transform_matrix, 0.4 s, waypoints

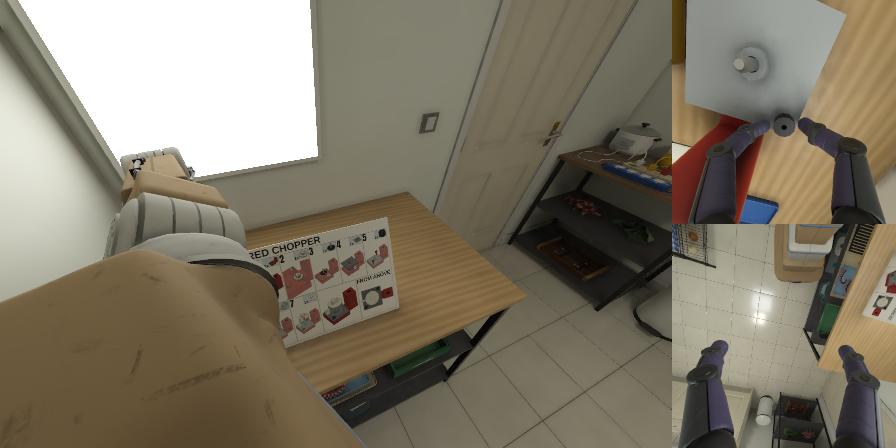R 409 -137 559, 0 0 -100, 0 100 0, 126, tips 0 -74 146, 0 74 147. L -8 743 59, 0 0 -100, -16 99 0, 32, tips 0 25 146, 0 -24 147. Base. Head 57 40. Camera 59 76 721, 41 64 -65, 84 -54 0
right matrix: -1.000 0.000 -0.003 0.409 0.000 1.000 -0.003 -0.137 0.003 -0.003 -1.000 0.559; gripper: 0.126; thumb: 0.000 -0.074 0.146; index: 0.000 0.074 0.147
left matrix: -0.987 -0.158 0.003 -0.008 -0.158 0.987 -0.004 0.743 -0.002 -0.004 -1.000 0.059; gripper: 0.032; thumb: 0.000 0.025 0.146; index: 0.000 -0.024 0.147
base: 0.000 0.000 0.000
head: 1.001 0.701

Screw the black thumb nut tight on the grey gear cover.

right matrix: -1.000 0.000 -0.002 0.409 0.000 1.000 -0.002 -0.136 0.002 -0.002 -1.000 0.560
left matrix: -0.985 -0.171 0.002 -0.008 -0.171 0.985 -0.005 0.743 -0.001 -0.005 -1.000 0.059; gripper: 0.029; thumb: 0.000 0.022 0.146; index: 0.000 -0.022 0.147
base: -0.001 0.000 0.000
